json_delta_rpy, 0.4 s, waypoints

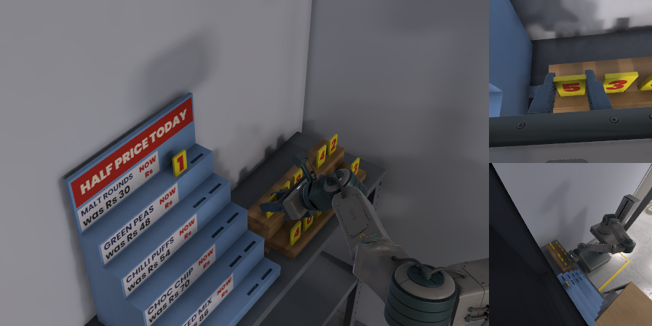R 678 166 106, 79 10 -61, 13 -99 0, 35. Camera 1 970 1121, 52 -55 -65, -72 -69 0

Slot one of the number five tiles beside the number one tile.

{"arm": {"position": {"x": 2.9, "y": 6.1, "z": 66.3}, "grip": 0.00}}
